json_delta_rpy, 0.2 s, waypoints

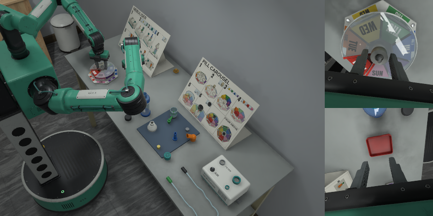R 522 -218 203, 0 1 -100, -100 -1 0, 42. L 462 99 67, 0 -1 -100, 71 -70 0, 44. Base. Camera 1 -1216 1239, 38 53 -76, 82 -57 1

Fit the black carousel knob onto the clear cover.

{"right": {"position": {"x": -5.9, "y": -4.2, "z": -2.0}, "rotation": {"roll": -0.6, "pitch": 0.3, "yaw": 0.5}}, "left": {"position": {"x": -0.3, "y": 0.4, "z": 6.2}, "rotation": {"roll": -0.3, "pitch": -0.2, "yaw": -0.7}}, "base": {"forward": 0.0, "left": 0.4, "turn_left": 0.0}}
